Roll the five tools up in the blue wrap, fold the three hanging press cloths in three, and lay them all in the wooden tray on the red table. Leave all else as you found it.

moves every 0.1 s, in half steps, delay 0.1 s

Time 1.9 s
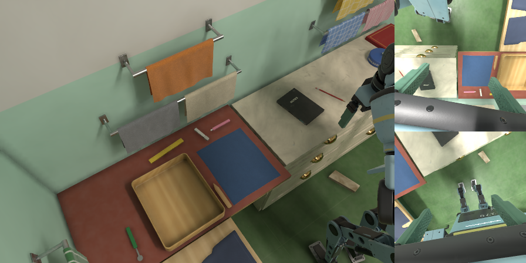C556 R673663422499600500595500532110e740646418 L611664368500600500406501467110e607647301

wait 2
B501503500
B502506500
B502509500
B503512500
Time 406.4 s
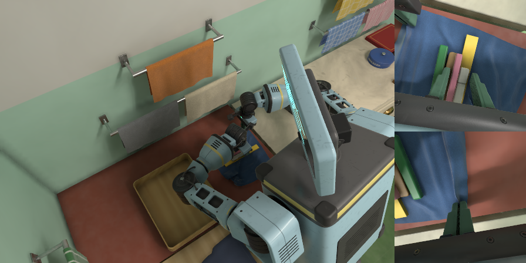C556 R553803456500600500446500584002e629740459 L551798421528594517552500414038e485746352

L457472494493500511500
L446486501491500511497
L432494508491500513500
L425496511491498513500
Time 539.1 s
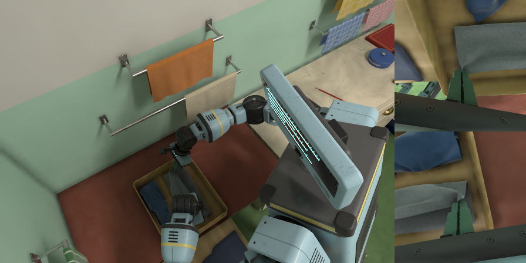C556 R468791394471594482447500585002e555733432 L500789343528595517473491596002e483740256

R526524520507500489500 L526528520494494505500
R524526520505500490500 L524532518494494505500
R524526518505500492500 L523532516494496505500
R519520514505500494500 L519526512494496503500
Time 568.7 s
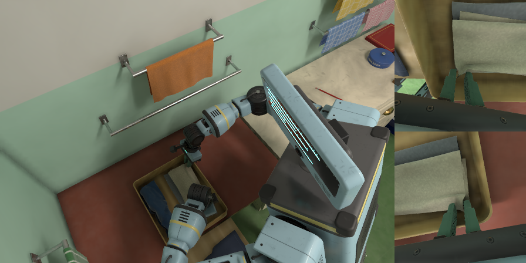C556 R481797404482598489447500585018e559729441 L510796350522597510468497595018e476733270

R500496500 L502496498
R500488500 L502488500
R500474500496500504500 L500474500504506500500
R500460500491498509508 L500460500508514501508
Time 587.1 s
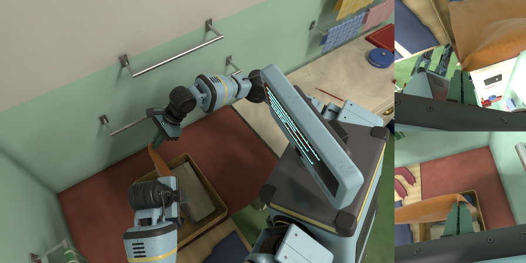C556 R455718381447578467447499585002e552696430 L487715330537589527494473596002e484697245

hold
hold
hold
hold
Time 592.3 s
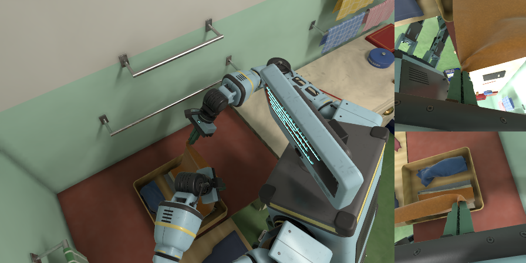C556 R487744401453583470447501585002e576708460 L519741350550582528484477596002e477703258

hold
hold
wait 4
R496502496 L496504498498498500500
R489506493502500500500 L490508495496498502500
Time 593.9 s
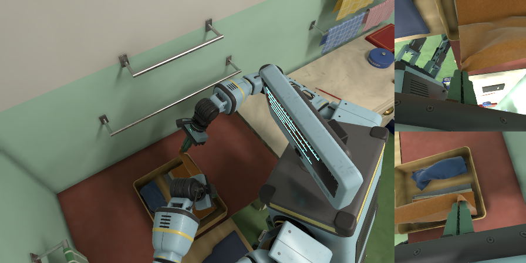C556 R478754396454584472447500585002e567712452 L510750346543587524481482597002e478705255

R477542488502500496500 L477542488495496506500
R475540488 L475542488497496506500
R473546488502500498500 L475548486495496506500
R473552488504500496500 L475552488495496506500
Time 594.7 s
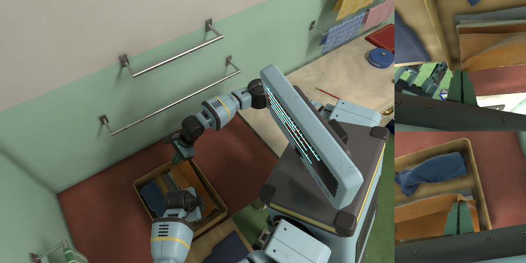C556 R467774391459588475447500585002e557722440 L499772340534592520478487597002e479711252

R494516497 L492516497
hold
hold
hold
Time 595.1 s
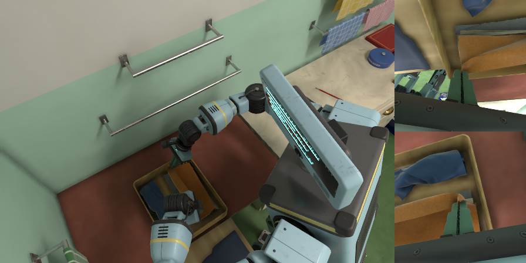C556 R465777391460588475447500585002e556723438 L497775340533592520478487597002e479711252

hold
R506504503502500496500 L505504506498498502500
R513510507503500494500 L509510509496496502500
R517516513505500492500 L513516513496496502500
R522520518507498489500 L517520517496496504500
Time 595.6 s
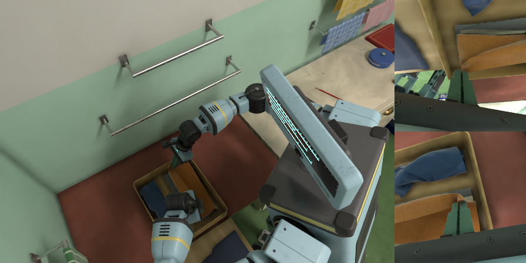C556 R467779392462590477447500585002e556723439 L499776341531593519476488596002e478712255

R522522520507498489500 L520524518494496505500
R524522520507500489500 L522526518494496505500
R524524520507500489500 L521526516494496505500
R524524518507500489500 L519526516494494505500
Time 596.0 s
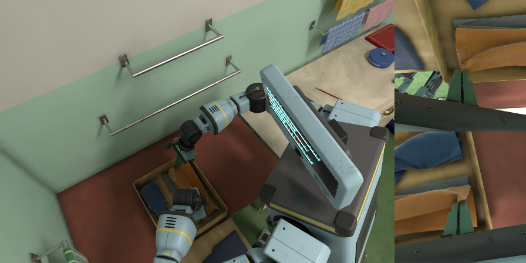C556 R472784396470594481447500585002e557723440 L503781345528595516474491596002e475714262

R524524518505500490500 L520528518494494505500
R524526520505500490500 L522528518494496505500
R524528518507500489500 L522530518494496505500
R523526516507500489500e502498500 L519530516494494505500
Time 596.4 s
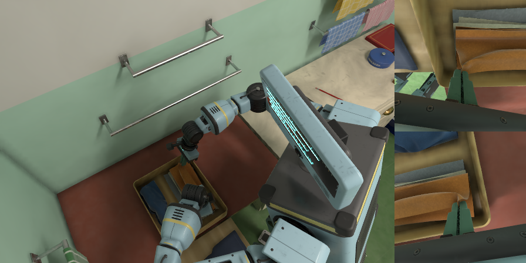C556 R477789400477596485447500585002e558724441 L507787348524596514471494595002e473716268

R517520513505500492500 L515524513494496503500
R511514511504500496500 L511516509496498502500
hold
R502502502 L502502500
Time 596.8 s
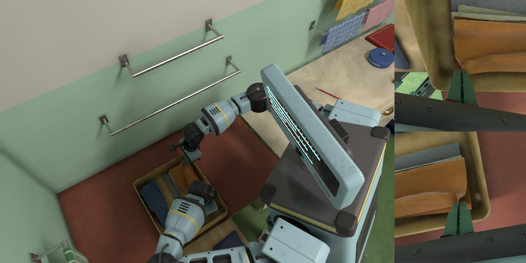C556 R481794403482598489447500585002e559725441 L511792351522597510468497595002e472718276

hold
hold
hold
R498502502500500500510 L502502498500500500510
R498504502500500500516 L504504496500500500516
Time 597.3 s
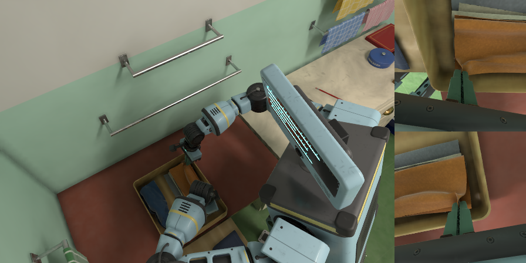C556 R481794403482598489447500585002e559725441 L511792351521597511468497595002e472718275

R498504502
R498500504 L502502498
R498496502 L502496498
R498488502500500500512 L500488498
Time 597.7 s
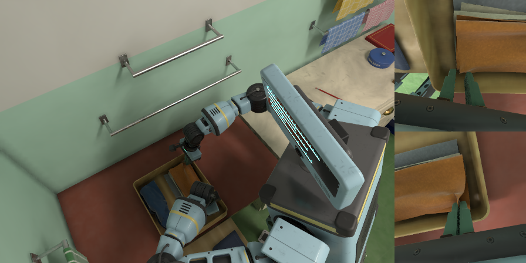C556 R481794404482598489447500585008e559725441 L512793351521597511468497595018e472719275

R500474500494498503500 L500474500502506502500
R500460500489496507506 L500460500506514501508
R502446500483496514500 L498446502510522503500e501468486
R502438498477496518504 L498438504512528503512
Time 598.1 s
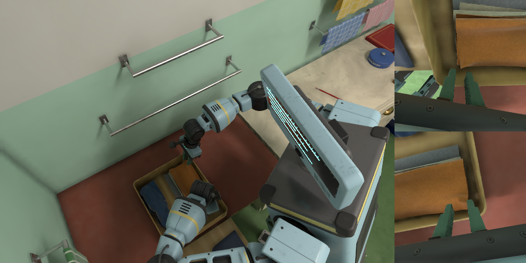C556 R481787404479596483445503584026e562723446 L512786350521597512475493597025e473714273

R502440496475494518500 L500440504514532503500
R502450496475494516500e533500535 L498448504512530503500
R500470498485496511500 L498470502508518503500
R500490500
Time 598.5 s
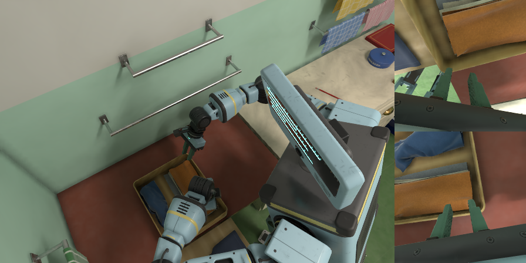C556 R481775403468588466442509581030e569723453 L511774351522596517497483599030e473710270

hold
hold
hold
hold
R512484505500502500505 L497482508500502500505
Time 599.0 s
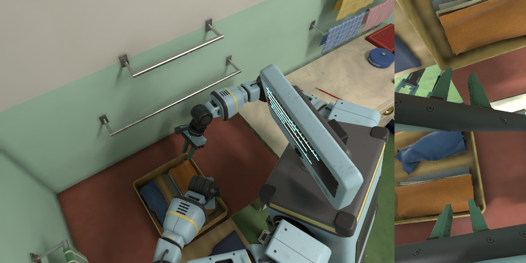C556 R481775403467588466441509580030e569723453 L511774351521596517498483598030e473710269

R525466510500504502513 L491462515500504500513
R538448517 L488442523500506502500e498466518
R548440520500504502508 L486432529502506502508e500460526
R550434522500506504500 L485426531502508504500
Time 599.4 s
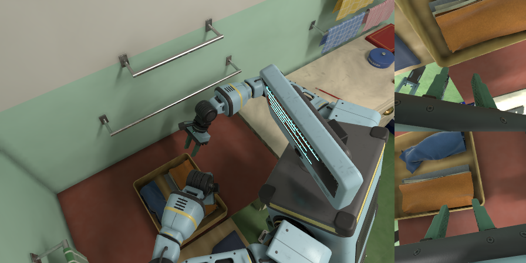C556 R486768405465588467443508581043e574719458 L509766354521596517501483598043e473706272

R552434522500504504508 L485428531502508504508
R552436522498504502500 L485428531500508502500
R550434522498504502508 L483424532500508502508
R550434522500504504500 L483426532502508504500
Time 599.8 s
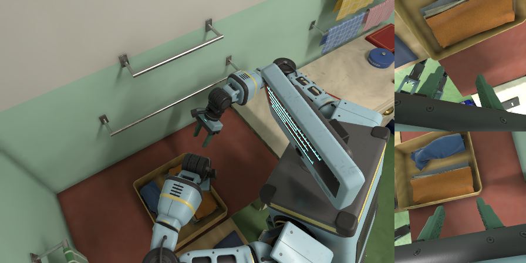C556 R499751410461586468446507584065e588711467 L505748362520597516507482598066e473696279

R550434520500504504508e550464522 L485426531502508504508
R550432520500506504500 L485426531502508504500
R552434522500506502505 L483426532502508504505
R552434522500504502500 L482428530500508502500e509462531
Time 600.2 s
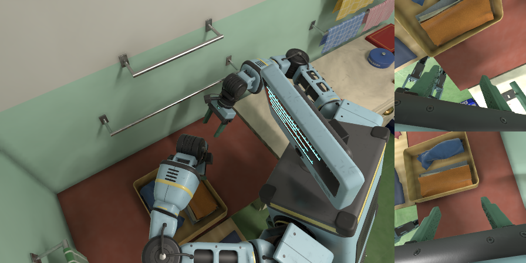C556 R510736415456585470450504586080e599704472 L502731369518597517514480597080e474689286

R550434520500504504500e528482504 L484428529500506502500e513460533
R550434520500504504500e549476510 L485426531502506504500e513462533
R552436522500504502500e555468507 L484428529502508504500
R550426522500504504500 L483420532502508504500
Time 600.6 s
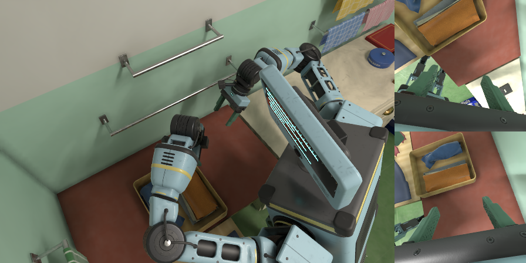C556 R520724419454584472452504588080e608701474 L499718375517597516519481596080e476683292

R550440520500504502500 L483434532500508502500
R548436522500506504500 L483430532502508504500
R550434522500506504500 L483428532502508504500
R550434520500504502500 L484426529502508504500
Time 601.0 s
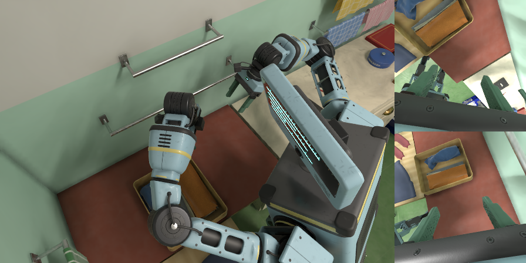C556 R532709423450583474456501590080e619695474 L495700382516597517525480595080e480675300

R548436520500504502500 L484430529502506504500
R538448517500504502500 L486444525502504504500
R525466512500502502500 L491464517500504502500
R512484505 L495482508
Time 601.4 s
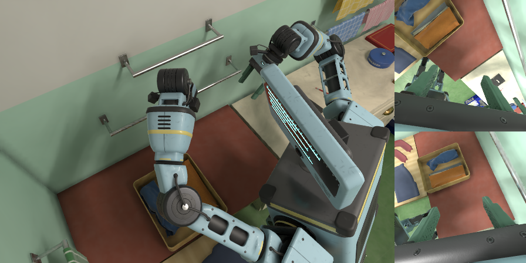C556 R543694428447581476459500591080e627691474 L491684389514597517531479593080e487667312

hold
hold
hold
hold
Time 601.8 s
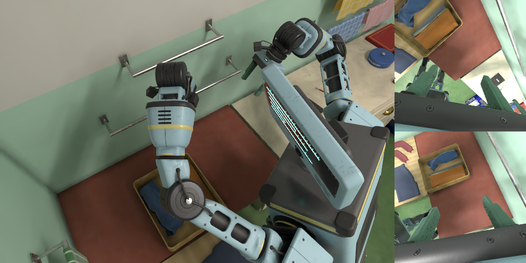C556 R544693428447581476459500591080e628691474 L491683390514598517531480593080e488667312

R500500500
hold
hold
hold
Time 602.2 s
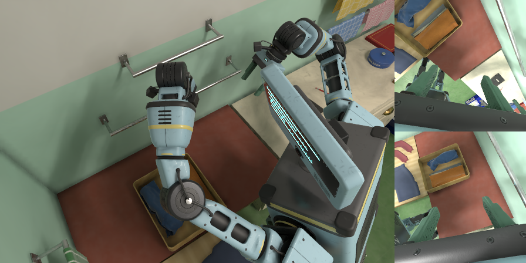C556 R544693428447581476459500591080e628691474 L491683390514598517531480593080e488667312

hold
hold
hold
hold
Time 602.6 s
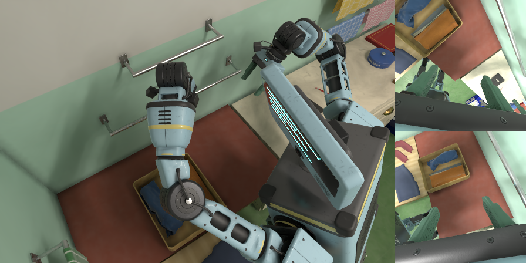C556 R544693428447581476459500591080e628691474 L491683390514598517531480593080e488667312

done
